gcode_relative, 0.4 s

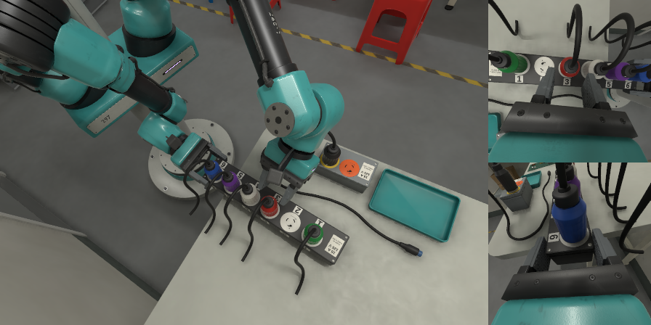R 583 -36 46, 95 19 -25, 19 -98 0, 70. L 760 20 132, 8 -62 -78, -99 -12 0, 47. Camera 904 -97 671, -40 19 -90, 68 72 -15

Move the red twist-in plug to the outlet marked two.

T1 G91 G1 X0.0 Y0.0 Z0.0 A0.0 B0.0 C0.0 S56.0
T2 G91 G1 X3.8 Y-31.1 Z-24.7
